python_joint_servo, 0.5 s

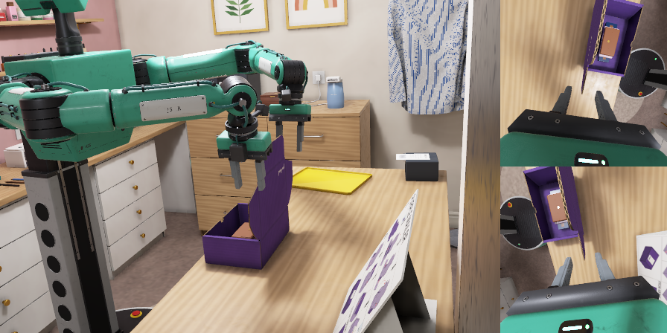R joints 92 29 -92 69 101 -85 -56, 711 -172 241, -5 18 -98, 99 11 -3, 45. L joints 95 34 -98 82 103 -77 -37, 672 146 241, 1 -19 -98, -99 -11 1, 46. Torso joints 675. Base. Camera 1219 -1079 586, -47 84 -28, 88 46 -8
right.servo_j([1.598, 0.505, -1.601, 1.208, 1.767, -1.487, -0.984])
right.gripper.move(0.045)
left.servo_j([1.664, 0.588, -1.708, 1.434, 1.794, -1.344, -0.640])
left.gripper.move(0.046)
torso.move(0.675)
base.move(0.000, 0.000, 0.000)

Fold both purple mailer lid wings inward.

right.servo_j([1.595, 0.502, -1.601, 1.200, 1.766, -1.486, -0.988])
left.servo_j([1.663, 0.587, -1.708, 1.432, 1.793, -1.343, -0.640])
